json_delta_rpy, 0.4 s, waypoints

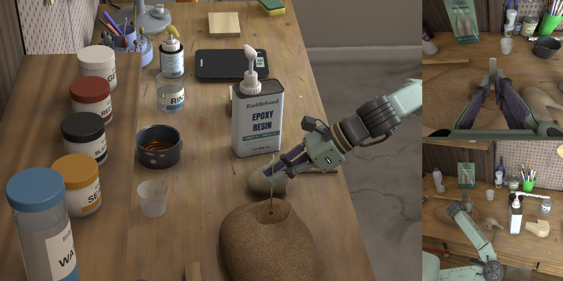R 744 -102 1048, 81 -1 -59, -2 -100 -1, 8. Base. Camera 952 1031 1980, -5 -80 -59, -100 7 0

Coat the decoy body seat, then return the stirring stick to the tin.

{"arm": {"position": {"x": 0.6, "y": 8.9, "z": -1.0}, "rotation": {"roll": -0.3, "pitch": 0.1, "yaw": -0.2}, "grip": 0.00}, "base": {"forward": 0.1, "left": -0.1, "turn_left": 0.0}}
